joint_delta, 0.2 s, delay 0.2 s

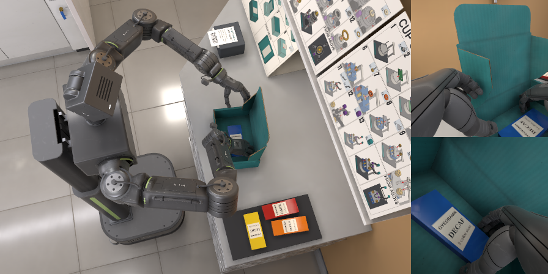R joints 97 26 -128 112 40 -65 116, 497 -86 14, 1 0 -100, 99 -12 1, 67, tips 12 0 104, 17 79 105, 3 80 105, -11 80 103, -23 80 90. L joints 54 50 -67 110 62 -29 47, 526 55 125, 0 -65 -76, -91 31 -26, 48, tips 13 -9 105, 17 -68 105, 4 -70 105, -10 -70 102, -23 -72 92. Torso joints 765. Base. Camera 260 -554 1534, 8 34 -94, 97 -25 -1

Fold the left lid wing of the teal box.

R492497497494496503502499t501501500i500500500m500500501r500501500l500501500 L531399493398498483484501t500500500i501498500m500499500r500500500 B500500500
